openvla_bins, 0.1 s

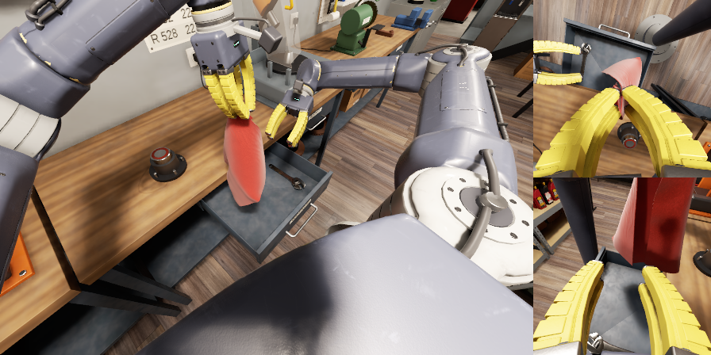R 41 -119 610, -45 89 -10, -86 -40 31, 54. L -53 -140 424, 17 65 74, -34 75 -57, 3. Camera 1477, 0 -61 -79

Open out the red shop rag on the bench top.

121 129 127 127 121 117 124 128 128 128 128 131 132 14
